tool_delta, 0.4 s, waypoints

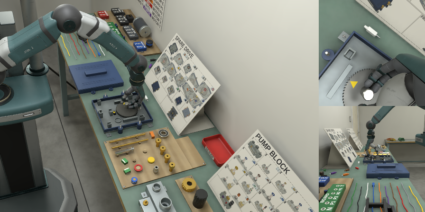R -18 1064 1174, -58 80 -16, 77 60 22, 32, tips 15 24 124, 24 70 126, 6 70 125. Base. Camera 1109, 8 67 74, 99 -12 0

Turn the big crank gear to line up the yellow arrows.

R497496504501463450498t500500500i499498499m501499501 B500500500
